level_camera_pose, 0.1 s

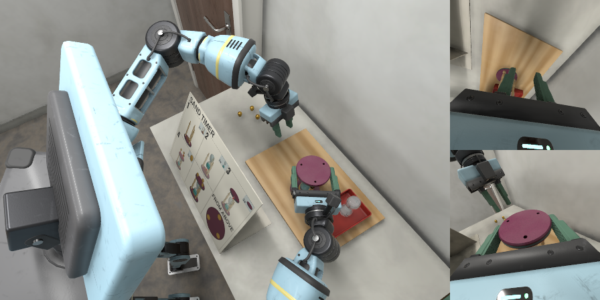R 182 719 326, 8 14 99, 100 1 -8, 95. L 116 718 479, 20 97 -12, 76 -8 64, 39. Base. Camera 886, -9 86 50, 100 10 0
R546680331508514599600501492095 L529679370520597488576492564039 B500500500

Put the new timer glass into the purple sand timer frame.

R546680332508514599600501492084 L524684382515598491583493555037
